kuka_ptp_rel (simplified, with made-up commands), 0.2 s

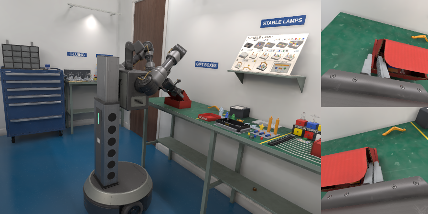R joints 132 -7 -127 134 -74 -35 49, 532 -90 111, 84 1 -54, 2 -100 2, 2. L joints 136 -4 -127 140 -72 -32 51, 511 115 125, 82 1 -58, 1 -100 -1, 16. Torso joints 551. Base. Camera -676 -1403 418, 58 78 -23, 81 -58 7

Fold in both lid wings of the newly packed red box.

R: PTP_REL {A1 0.01, A2 0.13, A3 -0.09, A4 0.20, A5 0.00, A6 -0.18, A7 0.12}
R: GRIP(0.0)
L: PTP_REL {A1 1.04, A2 11.19, A3 3.65, A4 -4.33, A5 4.98, A6 9.96, A7 -16.80}
L: GRIP(0.0)
